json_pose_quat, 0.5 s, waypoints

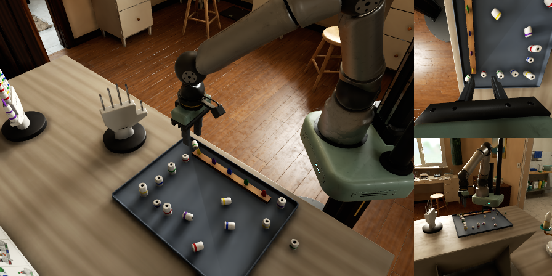R 518 67 131, 2 -2 -100, 66 75 0, 38. Base. Camera 531 684 743, -6 -70 -71, -100 8 1
{"arm": {"position": [0.518, 0.067, 0.131], "rotation": [0.013, 0.351, 0.936, -0.006], "gripper": 0.038}, "base": [0.000, 0.000, 0.000]}

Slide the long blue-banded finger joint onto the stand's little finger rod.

{"arm": {"position": [0.549, 0.089, 0.111], "rotation": [-0.048, 0.635, 0.770, 0.040]}}
